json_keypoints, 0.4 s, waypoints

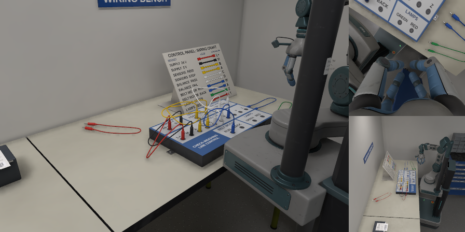R 241 -231 1027, -5 5 -100, 0 -100 -5, 25, tips 0 -22 157, 23 0 157, 0 21 157, -22 0 157. Base. Camera -371 663 1317, 79 -46 -41, -50 -86 0
{"arm": {"points": [247.3, -237.6, 1147.0, 240.9, -209.1, 1028.5, 241.0, -253.7, 1026.2], "thumb": [0.0, -22.3, 157.1], "index": [22.9, 0.0, 156.8], "middle": [0.0, 21.4, 157.1], "ring": [-22.2, 0.0, 156.8]}, "base": [0.0, 0.0, 0.000]}

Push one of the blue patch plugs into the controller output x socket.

{"arm": {"points": [299.2, -266.0, 1145.8, 276.4, -224.0, 1034.7, 267.5, -251.7, 1030.0], "thumb": [0.0, -19.1, 156.6], "index": [19.6, 0.0, 157.0], "middle": [0.0, 17.7, 156.4], "ring": [-18.6, 0.0, 156.0]}, "base": [-0.1, 0.0, 0.000]}
